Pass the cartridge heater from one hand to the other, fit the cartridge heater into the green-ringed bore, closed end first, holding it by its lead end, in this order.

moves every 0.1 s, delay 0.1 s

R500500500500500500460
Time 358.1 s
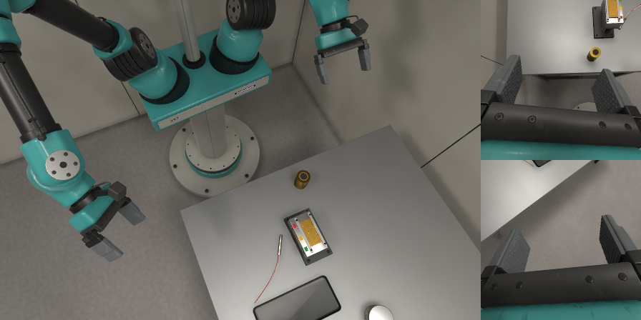C566 R440675276559561447484445418094 L565665375532563429405518473093

R505503500501498501460
R512508501502495501460
R521513502503492502460
R527517502504489503468
R533521503505486504500
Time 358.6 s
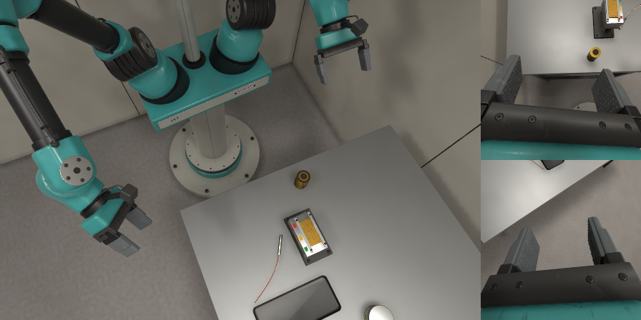C566 R447679277562564455493447415061 L565665375532563429405517473093

R537523503506485504500
R540524503506484505500
R540525504506484505500
R539525504506484504500
R538524504506484504500
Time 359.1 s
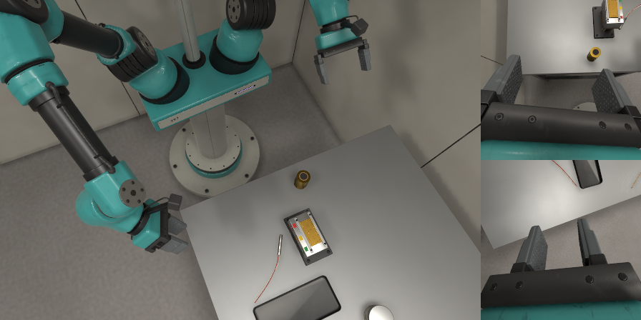C566 R468692279566573482523457413043 L565665375532563429405518473093

R538524504506484505500
R538524503506484505500
R538525503506483504500
R538524504506483504500
R538524504506484505500
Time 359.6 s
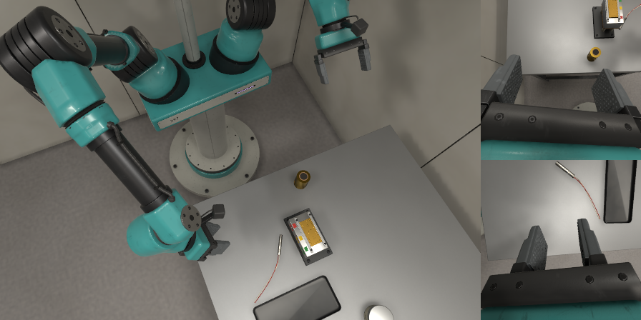C566 R489705281560579511553470421043 L565665375532563429405518473093

R538524504506484505500
R538524503506484504500
R537524503506484504500
R537524503506484504500
R538524503506484505500
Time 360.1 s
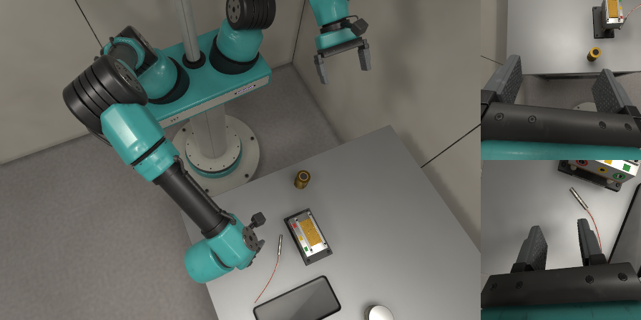C566 R509718284545581536577485438043 L565665375532563429405518473093

R534522503505485504500
R531520503504487503500
R524516502504490503500
R519513502503492503500
R511507501502495501500
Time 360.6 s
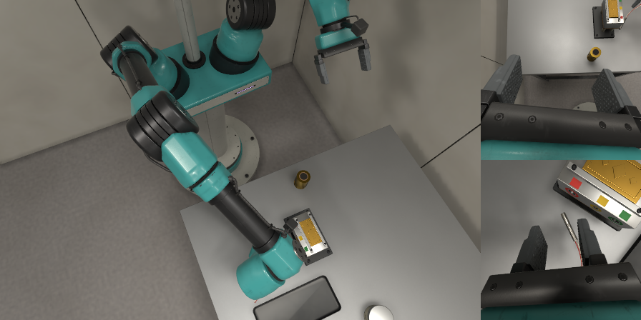C566 R525729285528580553591496458043 L565665375532563429405518473093

hold
hold
R500502500500500500481
R500509500
R500517502
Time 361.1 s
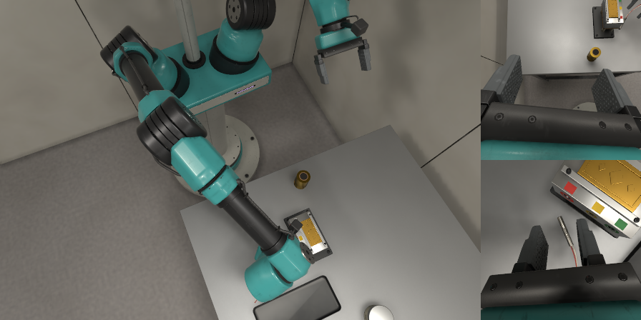C566 R527731285526580554592497461036 L565665375532563429405517473093

R501523505
R504525508
R505523510
R504518509
R503513507
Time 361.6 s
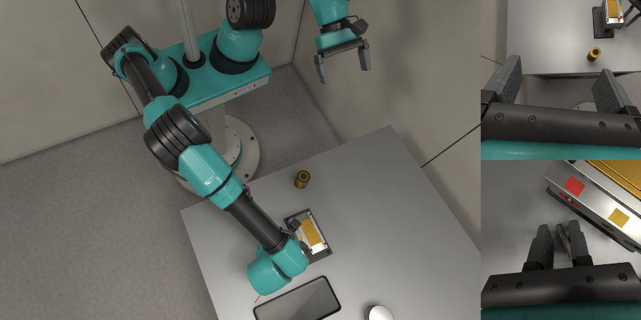C566 R529743289526580555592497461024 L565665375532563429405517473093

R503509505
R502504503
hold
R500500500
R500500500500500500476
hold
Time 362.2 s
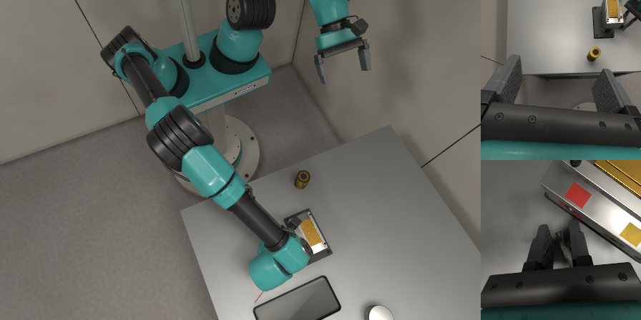C566 R530746291526580555592497461024 L565665375532563429405517473093

hold
hold
hold
hold
hold
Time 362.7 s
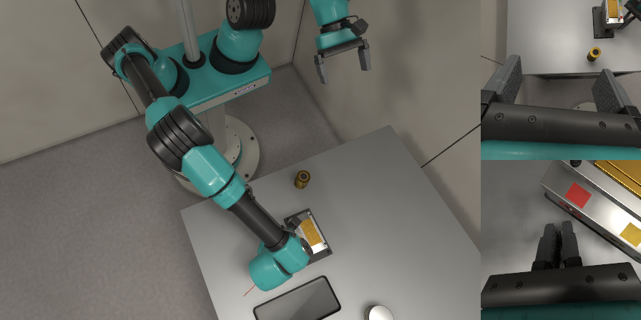C566 R530746291526580555592497461008 L565665375532563429405517473093

hold
R498491496 L497501495499498503460
R496480492 L493502489499496506460
R495470490501502501500 L490503484498494508460
R495463490504504503500 L487504480498493510460
R497462491507508506500 L484505476497491512460
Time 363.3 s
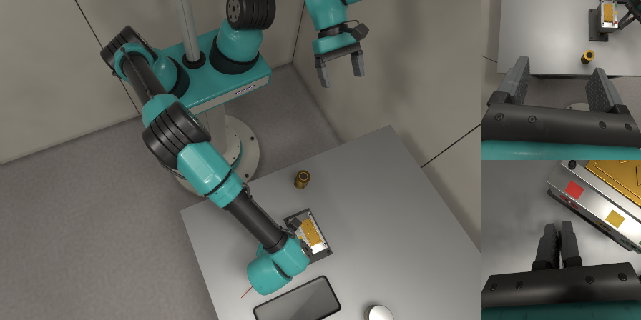C566 R528738288526580555592497460008 L562666370530564429406509468070

R499465495509511508500 L483506474497490513461
R500471498510513508500 L483506473497490513500
R501475500511513508500 L483506473497490514500
R502479500511513508500 L482506473496490514500
R503481501510513508500 L482506474496491513500
